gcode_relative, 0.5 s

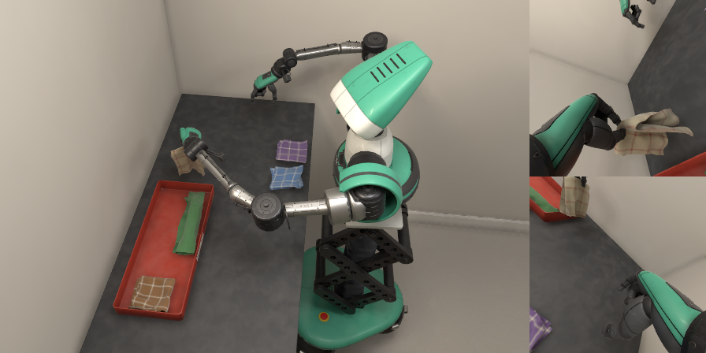R 420 -423 1020, 0 1 -100, 98 17 0, 47, tips 15 4 124, 15 89 125, 6 43 74, -10 40 66, -21 39 59. L 663 -81 1050, 49 -24 -84, 0 96 -28, 0, tips 16 -38 124, 17 -54 125, 7 -45 63, -10 -43 56, -22 -42 51. Base. Camera 229 1108 2229, 8 -67 -74, -99 -12 0

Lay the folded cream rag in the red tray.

T1 G91 G1 X0.0 Y0.0 Z0.0 A0.0 B0.0 C0.0 S46.9
T2 G91 G1 X36.1 Y13.0 Z-17.9 A-2.9 B0.0 C0.1 S0.0
T2 M100 (thumb) 0.3 3.0 2.0
T2 M100 (index) -0.6 -3.9 2.1
